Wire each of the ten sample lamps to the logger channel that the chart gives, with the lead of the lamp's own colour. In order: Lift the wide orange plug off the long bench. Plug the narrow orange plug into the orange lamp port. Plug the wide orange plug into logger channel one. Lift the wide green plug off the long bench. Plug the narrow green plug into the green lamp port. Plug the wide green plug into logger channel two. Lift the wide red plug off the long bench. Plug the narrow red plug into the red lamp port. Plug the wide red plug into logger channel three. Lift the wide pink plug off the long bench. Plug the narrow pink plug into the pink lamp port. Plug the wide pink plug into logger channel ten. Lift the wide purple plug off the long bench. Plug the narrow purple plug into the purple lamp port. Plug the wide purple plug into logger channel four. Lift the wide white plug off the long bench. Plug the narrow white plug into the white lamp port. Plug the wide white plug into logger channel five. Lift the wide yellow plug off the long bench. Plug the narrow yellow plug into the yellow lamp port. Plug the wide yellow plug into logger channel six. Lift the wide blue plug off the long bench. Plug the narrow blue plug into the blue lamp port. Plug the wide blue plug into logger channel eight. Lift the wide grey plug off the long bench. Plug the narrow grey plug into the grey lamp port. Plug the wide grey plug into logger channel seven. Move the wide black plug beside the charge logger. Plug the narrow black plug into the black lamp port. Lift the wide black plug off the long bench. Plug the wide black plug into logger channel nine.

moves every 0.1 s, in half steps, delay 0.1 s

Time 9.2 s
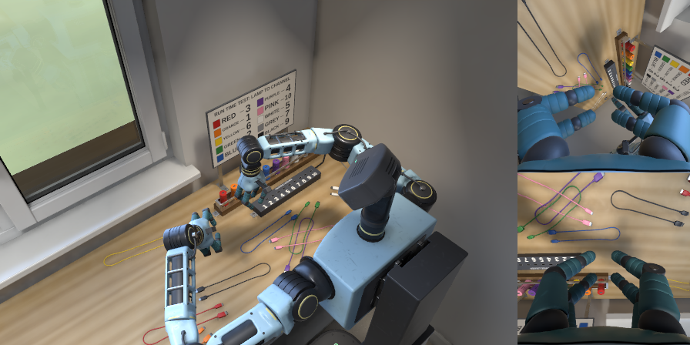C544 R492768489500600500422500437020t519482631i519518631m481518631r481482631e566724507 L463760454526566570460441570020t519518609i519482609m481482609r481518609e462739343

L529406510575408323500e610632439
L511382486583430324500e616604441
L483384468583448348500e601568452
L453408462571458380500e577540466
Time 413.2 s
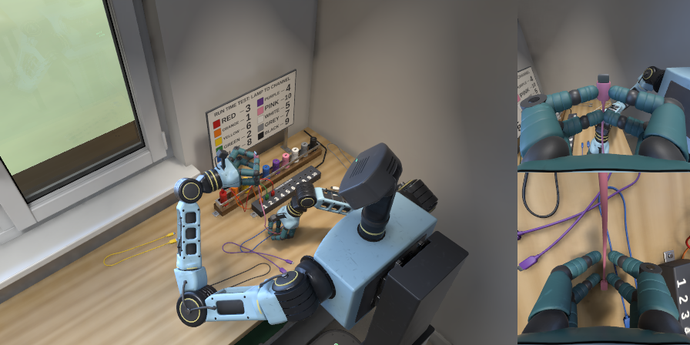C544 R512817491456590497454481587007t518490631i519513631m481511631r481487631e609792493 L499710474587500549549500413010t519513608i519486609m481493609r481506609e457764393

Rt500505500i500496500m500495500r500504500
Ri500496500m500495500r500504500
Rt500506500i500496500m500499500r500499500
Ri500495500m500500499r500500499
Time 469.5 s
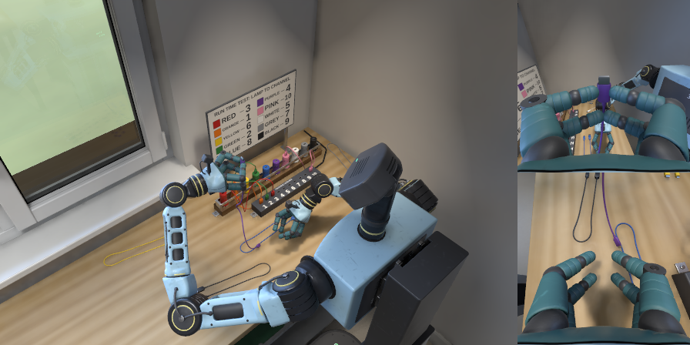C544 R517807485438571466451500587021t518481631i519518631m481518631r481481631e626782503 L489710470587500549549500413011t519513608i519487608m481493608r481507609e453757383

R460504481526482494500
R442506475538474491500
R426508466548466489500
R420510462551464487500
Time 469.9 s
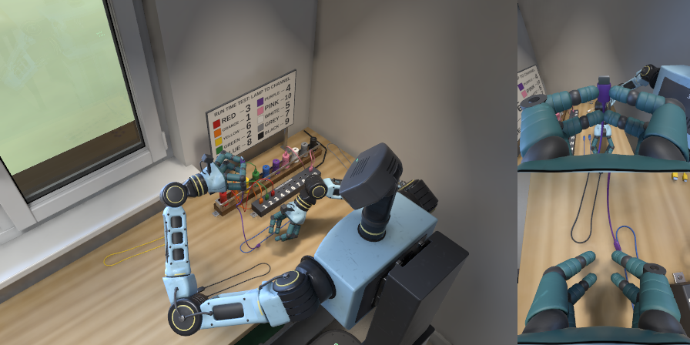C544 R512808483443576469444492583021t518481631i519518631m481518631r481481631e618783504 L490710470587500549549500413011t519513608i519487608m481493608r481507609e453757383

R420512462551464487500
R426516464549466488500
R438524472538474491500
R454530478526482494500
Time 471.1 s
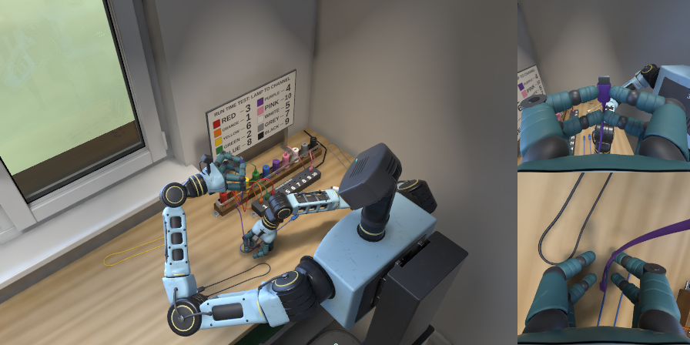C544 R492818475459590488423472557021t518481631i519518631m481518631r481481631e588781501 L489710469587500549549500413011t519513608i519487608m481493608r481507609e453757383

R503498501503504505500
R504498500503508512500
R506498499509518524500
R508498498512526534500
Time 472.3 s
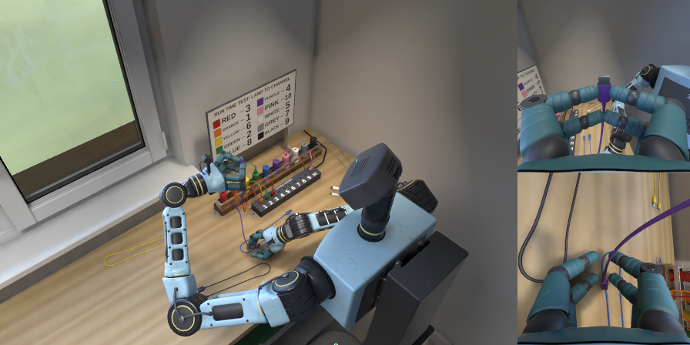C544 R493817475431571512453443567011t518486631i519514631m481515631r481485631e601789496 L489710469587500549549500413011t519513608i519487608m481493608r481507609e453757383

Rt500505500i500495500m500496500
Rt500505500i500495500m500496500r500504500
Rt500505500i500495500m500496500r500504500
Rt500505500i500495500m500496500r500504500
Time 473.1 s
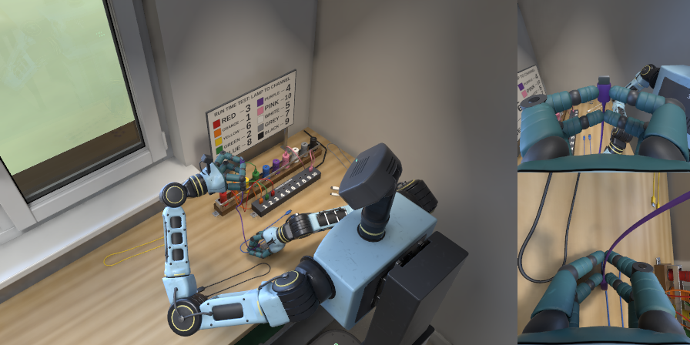C544 R492817475430571512453442567000t518495633i519508633m481509631r481490631e601790496 L489710469587500549549500413011t519513608i519487608m481493608r481507609e453757383

Rt500508496i500487494m500489496r500511496
Rt500512493i500482490m500483493r500516493
Rt500513493i500480489m500482492r500518492
Rt500513493i500480489
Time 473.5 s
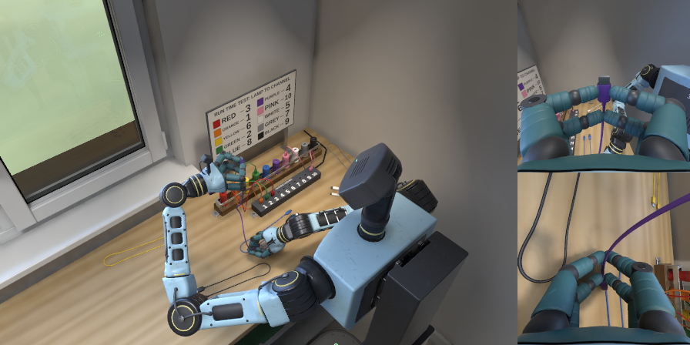C544 R492817475430571512453442567000t518496632i519507632m481508631r481491631e601789496 L489710469587500549549500413011t519513608i519487608m481493608r481507609e453757383

Rt500511494i500482491m500485493r500516493
Rt500510495i500485492m500487494r500513494
Ri500484492
Rr500514494
R502496499i500483492m500486494
R501486502m500486493r500515494
R498470505t500511495m500485493r500515493 L503500501500498500500
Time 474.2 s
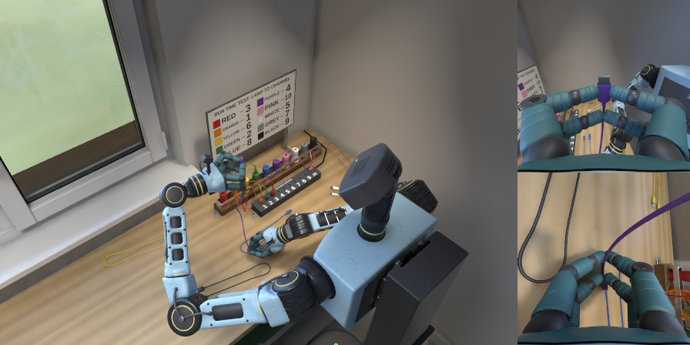C544 R492817475430571512453442567000t518496632i519507632m481508631r481491631e601789496 L489710469587500549549500413011t519513608i519487608m481493608r481507609e453757383

R495442509i500482491 L498502514500492500500e498494496
R491416513r500515493 L490504531500484500500
R491396518500502500500r500516493 L480508560501470502500
R493388528497504504500t500512494m500484492r500516492e467468529 L469514588501456502500
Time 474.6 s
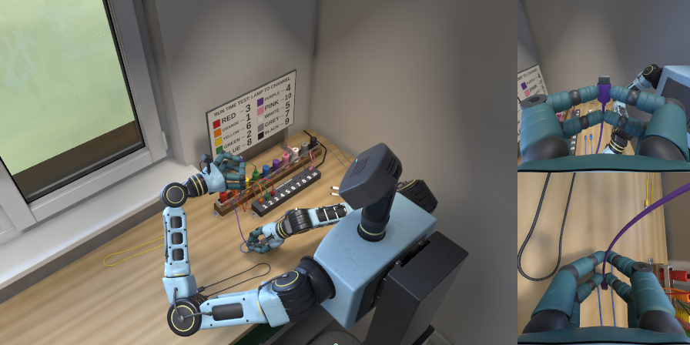C544 R492810476430571512454442567000t518496632i519507632m481508631r481492631e599788498 L489710471586500552552500414011t519513608i519487608m481493608r481507609e453756383

R506396550493514512500i500481490 L461518609501446502500
R522410578486524522500i500480489m500482491r500518491 L456518618500440500500
R541430611478538533500 L456518623500438500500
R555446635471548542500 L456518623500436500500
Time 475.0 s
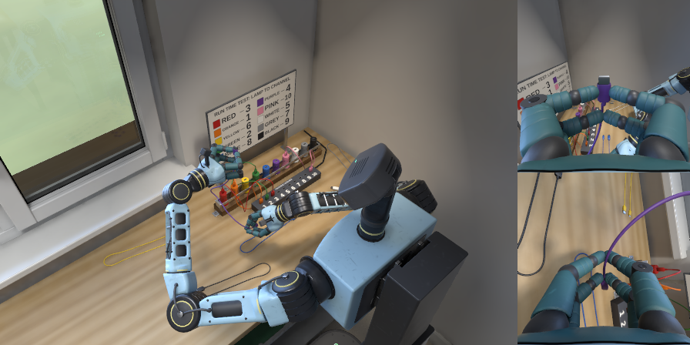C544 R491794483428568514460443572000t518496632i519507632m481508631r481492631e598784502 L483713487571500571571500429011t519513608i519487608m481493608r481507609e453756385

R567456650467554547500t500513494i500480490 L454518622500436500500e493468528
R569462655468556549500 L455516616501438502500
R571462659468558549500 L461512596503448501500
R571464659468558550500e594502478 L471510569503460501500
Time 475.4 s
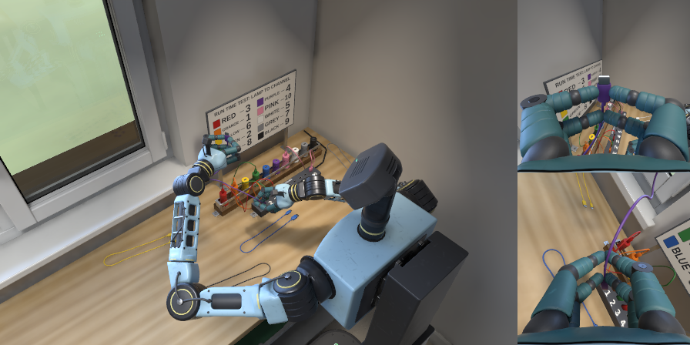C544 R500785505419553524494451587000t518496632i519507632m481508631r481492631e615785502 L475716507544501590590499456010t519513608i519487608m481493608r481507609e452752390

R573464658467558551500 L483504539503474501500
R574466657467558551500
R574466657466560549500 L498498505
R572468656468560549500
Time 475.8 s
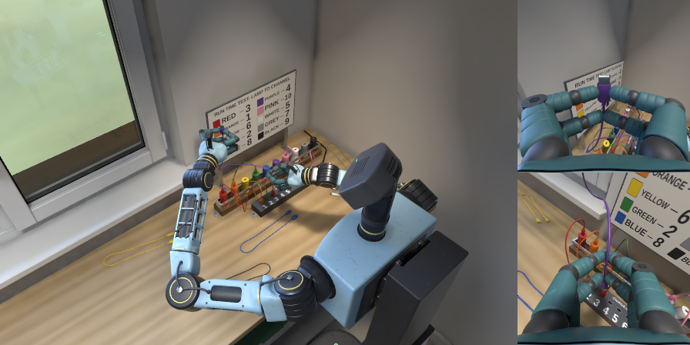C544 R511779530417537541532471590000t518496632i519507632m481508631r481492631e628785499 L471718517528500596596500472010t519513608i519487608m481493608r481507609e452748393

R562476650470554545500e489526468
R547488641474548539500e470524479
R516506623482536528500e454516495
R487522603489524519500
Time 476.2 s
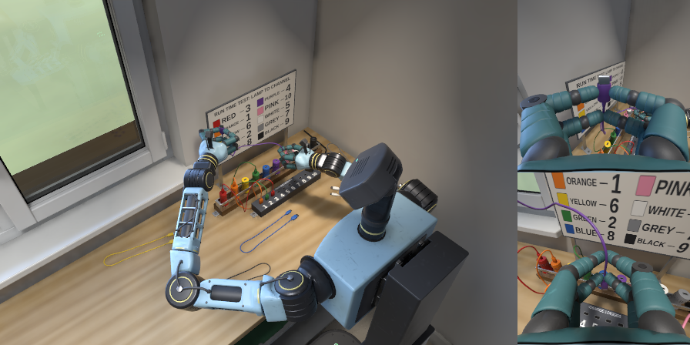C544 R521775554424526559560497580000t518496632i519507632m481508631r481492631e629789494 L471717517527500596596500473010t519513608i519487608m481493608r481507609e452747393

R468536582
R463544562
R472540540
R483532521
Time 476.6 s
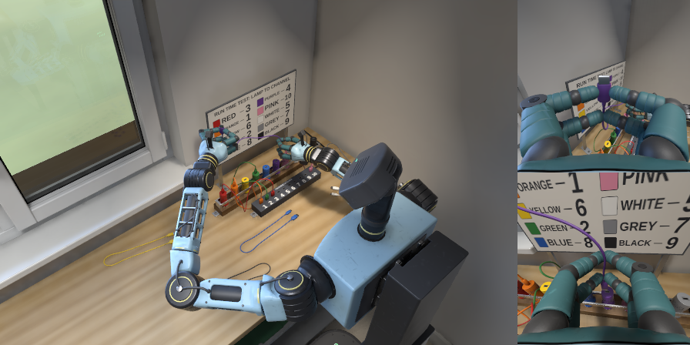C544 R518779569428523565568506573000t518496632i519507632m481508631r481492631e620790496 L471718517527500596596500473010t519513608i519487608m481493608r481507609e452747393

R494520507
R498510501
hold
hold
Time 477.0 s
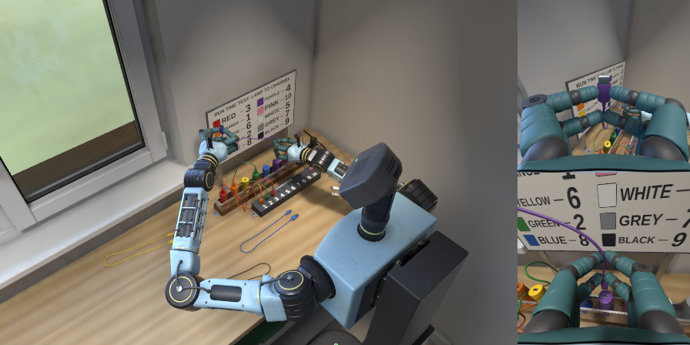C544 R516783572428523565568506573000t518496632i519507632m481508631r481492631e618790496 L471718517527500596596500473010t519513608i519487608m481493608r481507609e452747393

hold
hold
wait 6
R503504496
R502510495502502499500
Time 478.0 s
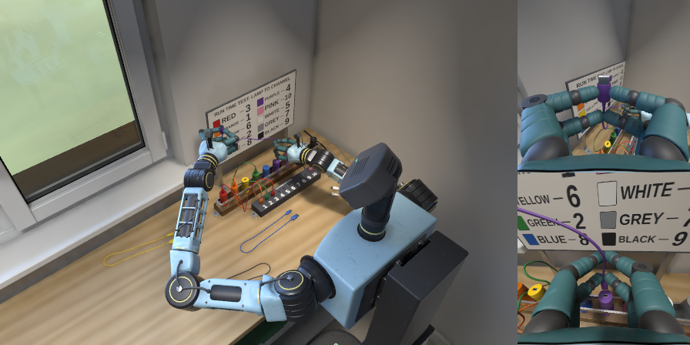C544 R516783572428523566568506573000t518496632i519507632m481508631r481492631e618790495 L471718517527500596596500473010t519513608i519487608m481493608r481507609e452747393

R504518494501504497500
R503524492
R502522495
R501516497
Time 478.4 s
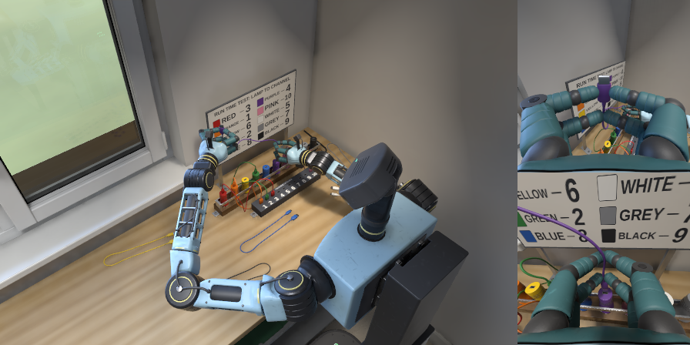C544 R516786572429524567569505572000t518496632i519507632m481508631r481492631e617791494 L471718517527500596596500473010t519513608i519487608m481493608r481507609e452747393

R500510500
R498508501
R498508501
R498506501
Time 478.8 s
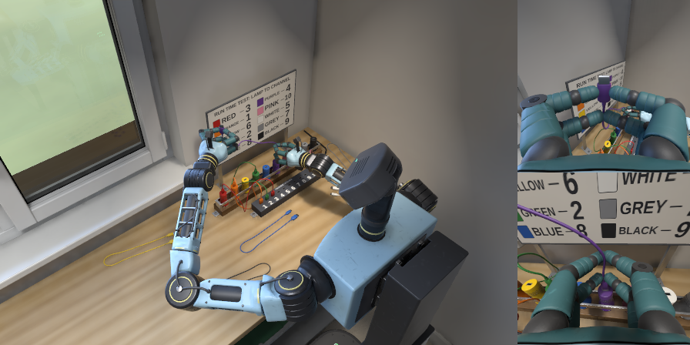C544 R516788572430524567570505572000t518496632i519507632m481508631r481492631e617792493 L471718517527500596596500473010t519513608i519487608m481493608r481507609e452747393

R498506501
R498506501
R498508501
R501512502
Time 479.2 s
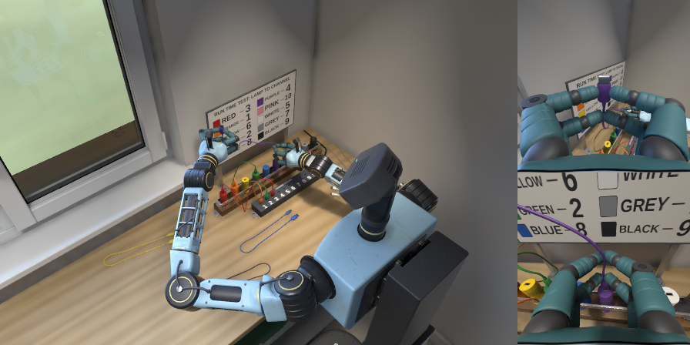C544 R516789572430524567570505572000t518496632i519507632m481508631r481492631e616792493 L471717517527500596596500473010t519513608i519487608m481493608r481507609e452747393

R501514502
R501518502
R500520500
R500524500 L503500501
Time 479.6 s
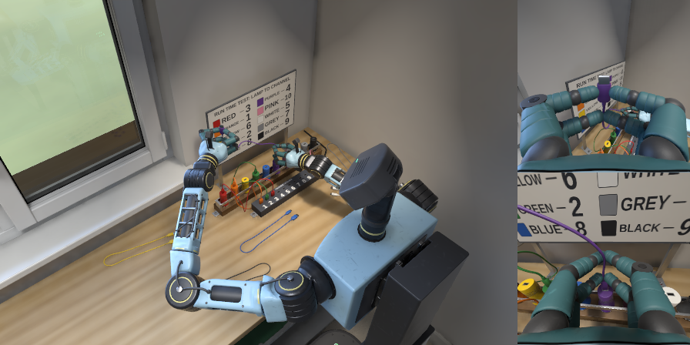C544 R515790572429523567570505572000t518496632i519507632m481508631r481492631e616792492 L471717517527500596596500473010t519513608i519487608m481493608r481507609e452748393

R500524500
R503524501
R503520501
hold
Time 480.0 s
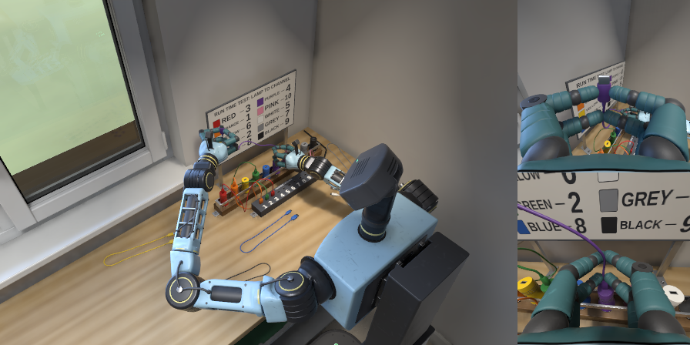C544 R515791572429523567570505572000t518496632i519507632m481508632r481492631e615793492 L471717516527500596596500473010t519513608i519487608m481493608r481507609e452748393

R502510499
R502504499
R502500499
R504498498
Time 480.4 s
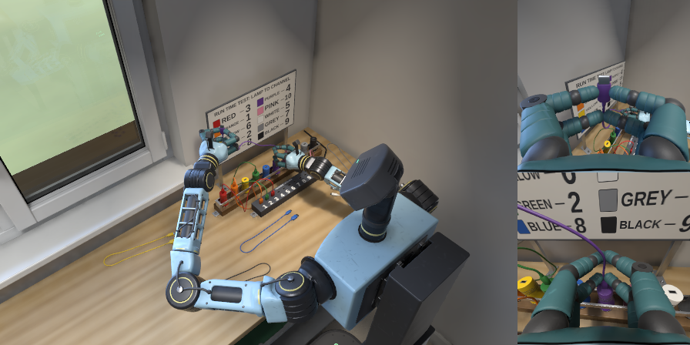C544 R515791572429523567570505572000t518496632i519507632m481508631r481492631e615793492 L471717516527500596596500473010t519513608i519487608m481493608r481507609e452748393

hold
hold
hold
Rr500517491
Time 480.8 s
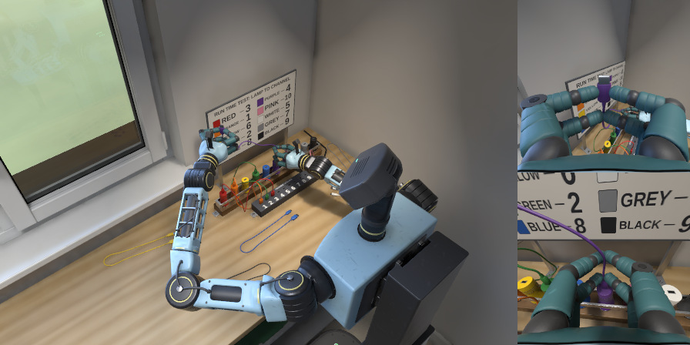C544 R516791572430524567570505572000t518496632i519507632m481508631r481492631e616793492 L471718517527500596596500473010t519513608i519487608m481493608r481507609e452748393

Rt500507496i500486493m500488494r500512494
Rt500496498i500499497m500499498r500502498
Rt500489499i500507498m500506499r500494499
Ri500508499m500507500r500493500
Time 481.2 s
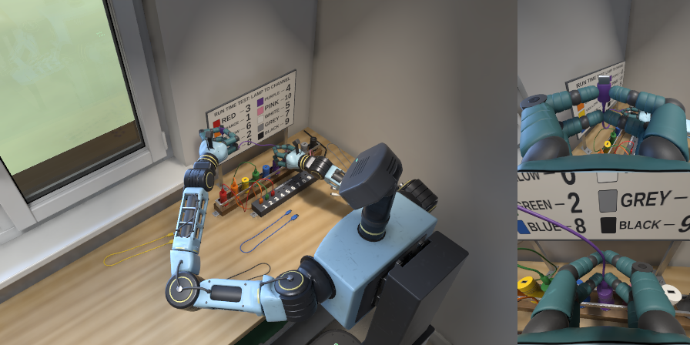C544 R516791572430524567570505572000t518495631i519507632m481508631r481491631e616793492 L471718517527500596596500473010t519513608i519487608m481493608r481507609e452747393

Rm500507500r500493500
Rm500504500r500496500
Rr500499500
hold
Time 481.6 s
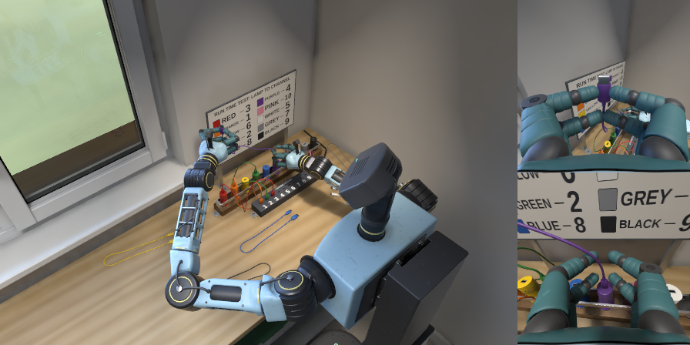C544 R516791572430524567570505572012t518486631i519514631m481515631r481485631e616793492 L471718517527500596596500473010t519513608i519487608m481493608r481507609e452747393

hold
R505496496
R509494491e509498500
R519486480e521500497
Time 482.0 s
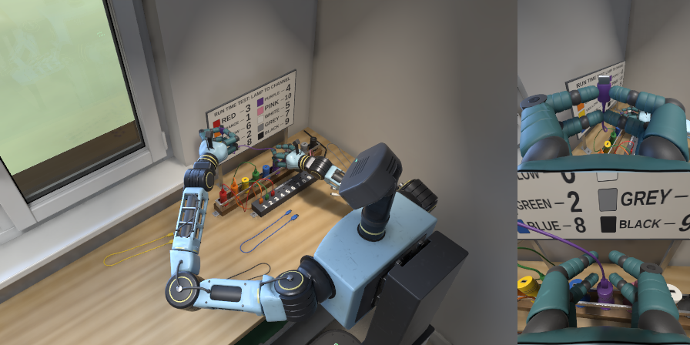C544 R516791572430524567570505572013t518485631i519515631m481515631r481485631e616793492 L471718517527500596596500473010t519513608i519487608m481493608r481507609e452747393

R532480469e535502490
R547470454e551504481
R560464440502498499500t500493500i500507500m500506500r500494500e566500475
R564458421502492499500t500489500i500509500m500508500r500492500e584492476
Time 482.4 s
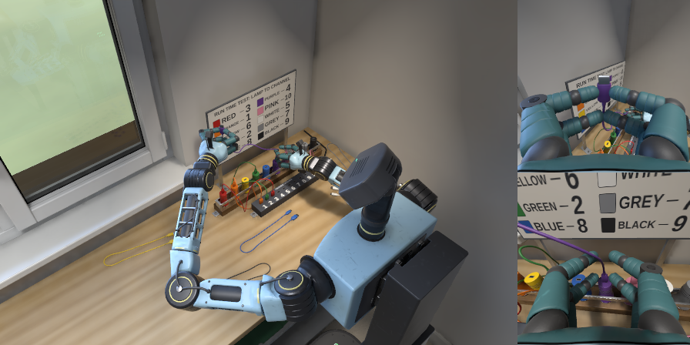C544 R520789568430524567570505571013t518485631i519515631m481515631r481485631e621793490 L471718517527500596596500473010t519513608i519487608m481493608r481507609e452748393

R567452402503484496500t500489500e602476481
R562448382503472496500t500495500
R556446365502462495500t501500500
R546446359497456495500t500502500
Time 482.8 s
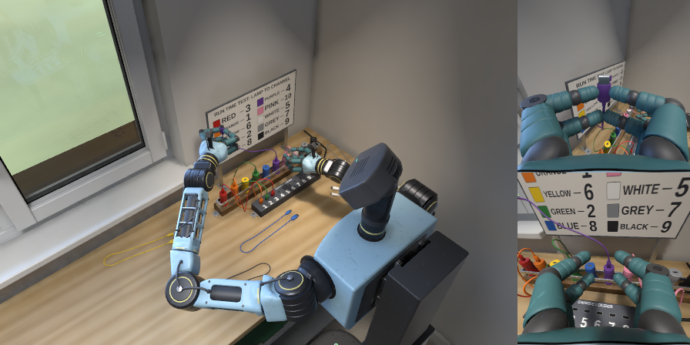C544 R530782555426524563565504576032t518474631i519523631m481523631r481477631e636791486 L471718517527500596596500473010t519513608i519487608m481493608r481507609e452748393

R530448362488452497500e607400525
R501452380466454498500e569398556
R473458400443456501500
R448466423423460501500
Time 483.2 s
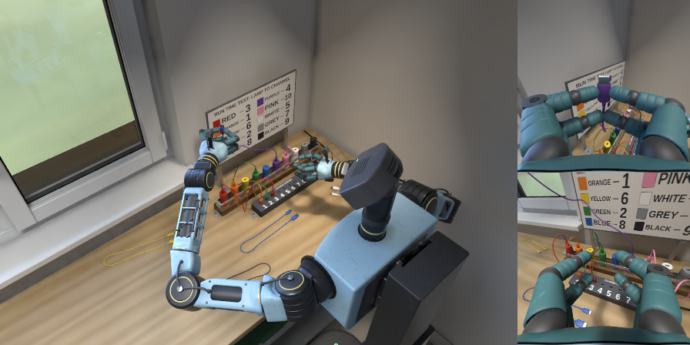C544 R535774533414528543546507589031t518476631i519524631m481523631r481477631e653778488 L471717517527500596596500473010t519513608i519487608m481493608r481507609e452748393

R434472436410462501500
R429474443403464501500
R424474443399464501500 L502500495
R423476439399462501500 L506508488506506508500
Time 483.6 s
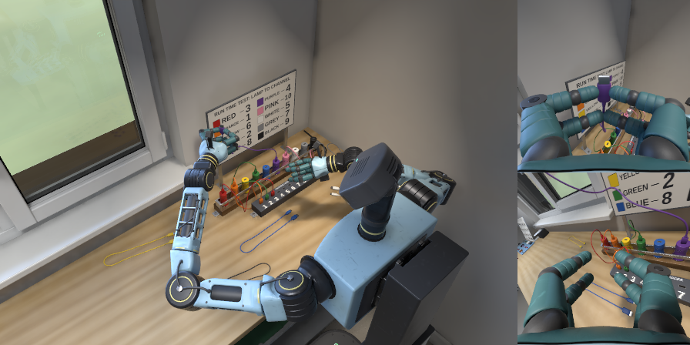C544 R525770522408539510528546584031t518476631i519524631m481524631r481477631e648770501 L471718517527500596596500473010t519513608i519487608m481493608r481507609e452748393

R419478437399462501500 L509522478516514519500
R417480433399462501500 L514548460529528537500
R415482432399464501500 L518568445543538553500
R417484431400464503500 L520584431555548565500
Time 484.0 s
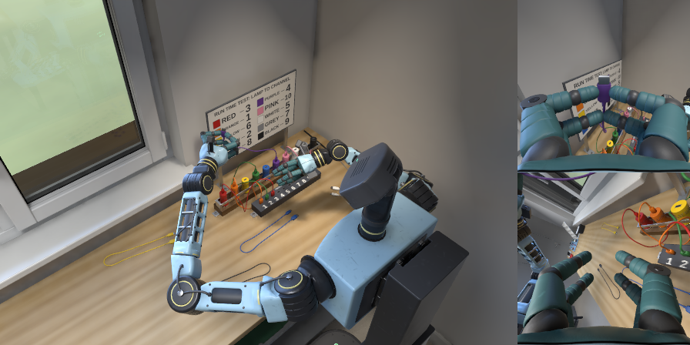C544 R513767512410532472514585551031t518476631i519524631m481524631r481477631e631777506 L472721515533497594594510468010t519513608i519487608m481493608r481507609e453753392

R418486430403466501500 L519590423564552569500
R420490434417470502500 L519594418566554570500i500502499
R423490439434476500500 L517596419566554570500t500498499i500502499m500505497r500495497
R426492451456486501500 L518598421564554569500i500502499m500506496r500494496
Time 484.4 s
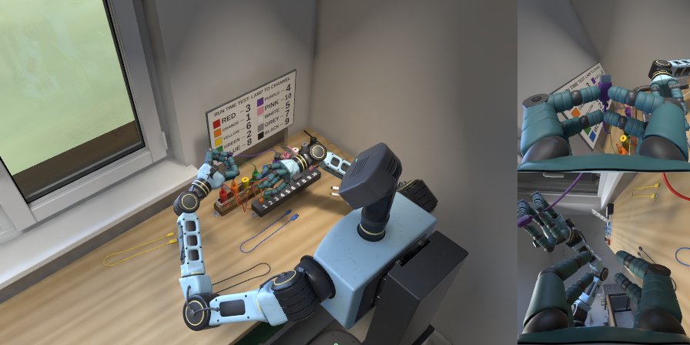C544 R500765501418508444508600503031t518476631i519524631m481524631r481477631e612784503 L475734503558487580573552455007t519512607i519489607m481493608r481506609e462772392

R430494460 L517598423562554570500t500498499i500503499r500493496
R434496469 L514598427559552569500t500498500i500503499m500507496e506498526
R439496474 L511594430556550567500t500498499i500503498m500508495r500492495
R450498479 L508578443546542556500t500498499i500503498m500509494r500491494
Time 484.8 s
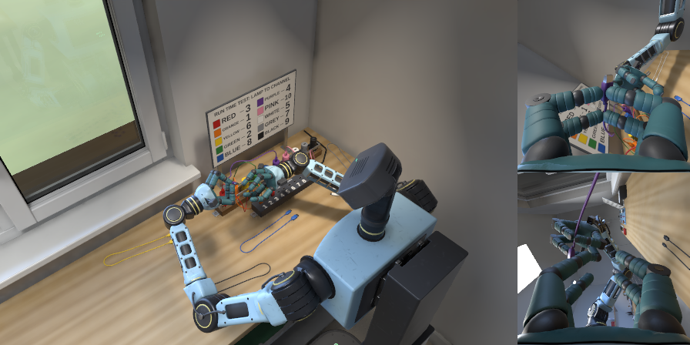C544 R488763494422496438508598484031t518476631i519524631m481523631r481477631e599786500 L477750491582490557535587465002t519510606i519492606m481493609r481506609e466778395

R464498484 L505556455533532542500t500497499i500503499m500510494r500490494
L505534473519520526500i500503499m500511493r500489493
Li500503499r500489492
Lt500498499i500503499m500512492r500488492
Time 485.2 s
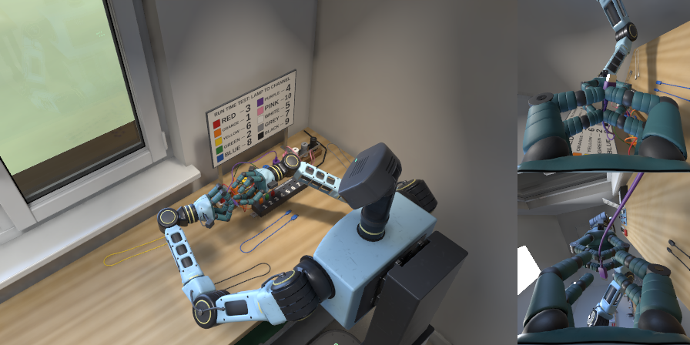C544 R481763492422496438508598485031t518476631i519524631m481523631r481477631e593785499 L478761483592501539507598481000t519507606i519494605m481494610r481506610e466776397

Lt500497499i500503499
hold
Li500504498m500512491r500488491
Lm500513491
